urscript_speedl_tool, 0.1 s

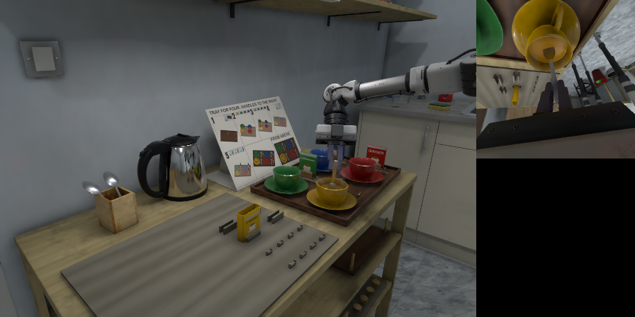R 274 321 820, -12 82 -56, 98 0 -20, 10. Base. Camera 461, 0 34 94, 100 1 0

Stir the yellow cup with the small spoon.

speedl(in_tool([-0.034, 0.003, -0.050, 0.00, 0.00, 0.00]), a=5)
rq_move(255)
set_base([0.000, 0.000, 0.00])
